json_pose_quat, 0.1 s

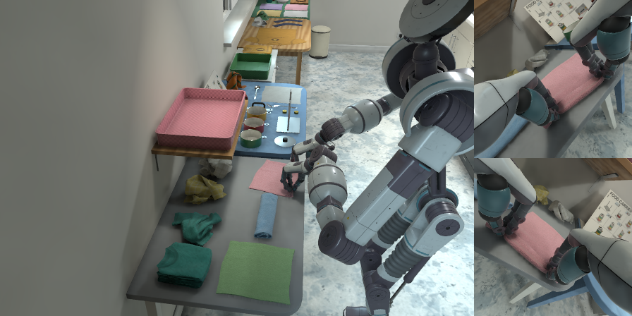R 411 -331 769, 7 -2 -100, 100 -2 8, 0, tips 22 45 154, 31 64 155, 7 60 154. L 443 -174 769, 7 -1 -100, -93 36 -7, 0, tips 22 -47 154, 29 -66 156, 6 -61 154. Base. Camera 456 1285 1892, 13 -82 -56, -99 -15 -1
{"right": {"position": [0.411, -0.331, 0.769], "rotation": [0.034, 0.714, 0.699, 0.020], "gripper": 0.000, "thumb": [0.022, 0.045, 0.154], "index": [0.031, 0.064, 0.155], "middle": [0.007, 0.060, 0.154]}, "left": {"position": [0.443, -0.174, 0.769], "rotation": [0.026, -0.563, 0.826, -0.025], "gripper": 0.000, "thumb": [0.022, -0.047, 0.154], "index": [0.029, -0.066, 0.156], "middle": [0.006, -0.061, 0.154]}, "base": [0.000, 0.000, 0.000]}

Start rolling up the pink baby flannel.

{"right": {"position": [0.412, -0.331, 0.770], "rotation": [0.025, 0.714, 0.699, 0.012], "thumb": [0.025, 0.081, 0.139], "index": [0.028, 0.040, 0.145], "middle": [0.007, 0.051, 0.149]}, "left": {"position": [0.443, -0.174, 0.770], "rotation": [0.019, -0.563, 0.826, -0.016], "thumb": [0.026, -0.083, 0.139], "index": [0.029, -0.040, 0.144], "middle": [0.007, -0.051, 0.149]}}
